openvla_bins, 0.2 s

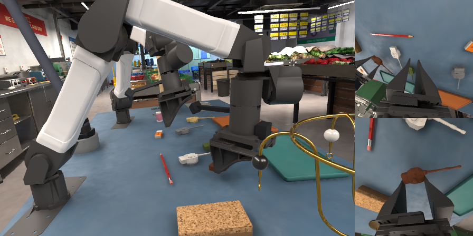R 101 103 498, 3 95 31, 64 -26 72, 46. L -31 16 672, 24 97 -4, 6 3 100, 18. Camera 274, -8 -96 -26

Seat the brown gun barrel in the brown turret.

133 138 131 126 127 127 150 128 127 130 131 127 129 61
